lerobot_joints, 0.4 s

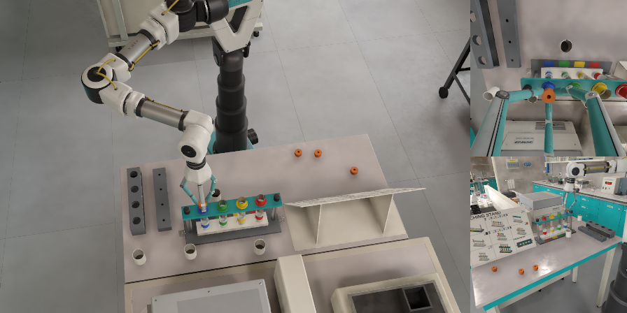R joints 82 68 -87 111 78 -82 -1, 566 -384 203, 15 -2 -99, 70 71 9, 24, tips 0 -18 199, 16 9 199, -16 10 199. Torso joints 491. Base. Camera 1296 -630 1624, -50 25 -83, 44 90 1
{"j1.pos": 81.8, "j2.pos": 67.5, "j3.pos": -86.8, "j4.pos": 111.2, "j5.pos": 78.1, "j6.pos": -81.9, "j7.pos": -0.9, "grip.pos": 14, "thumb_x.pos": 0.0, "thumb_y.pos": -18.1, "thumb_z.pos": 199.0, "index_x.pos": 16.3, "index_y.pos": 9.0, "index_z.pos": 198.9, "middle_x.pos": -15.8, "middle_y.pos": 9.6, "middle_z.pos": 199.1, "t1.pos": 491.0, "forward.pos": 0.0, "left.pos": 0.0, "turn_left.pos": 0.0}

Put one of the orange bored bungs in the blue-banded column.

{"j1.pos": 82.6, "j2.pos": 63.2, "j3.pos": -86.1, "j4.pos": 102.6, "j5.pos": 85.6, "j6.pos": -86.4, "j7.pos": -5.9, "grip.pos": 5, "thumb_x.pos": 0.0, "thumb_y.pos": -4.7, "thumb_z.pos": 195.3, "index_x.pos": -2.5, "index_y.pos": -0.9, "index_z.pos": 192.0, "middle_x.pos": 2.3, "middle_y.pos": -2.7, "middle_z.pos": 192.0, "t1.pos": 491.0, "forward.pos": -0.1, "left.pos": 0.1, "turn_left.pos": 0.0}
